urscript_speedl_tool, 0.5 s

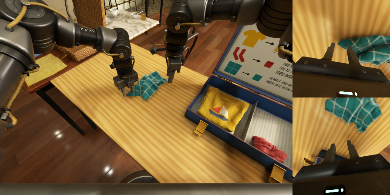R 113 417 451, 0 100 0, -3 0 100, 37. L -96 516 438, 0 100 -1, 81 0 59, 40. Base. Head 0 52. Camera 555, 0 79 61, 100 0 0

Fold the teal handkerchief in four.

speedl(in_tool([0.000, 0.000, 0.000, 0.00, 0.00, 0.00]), a=5) # right
rq_move(170) # right
speedl(in_tool([-0.001, 0.002, 0.027, 0.01, 0.00, 0.20]), a=5) # left
rq_move(163) # left
set_base([0.000, 0.000, 0.000])
set_head([0.00, 0.00])
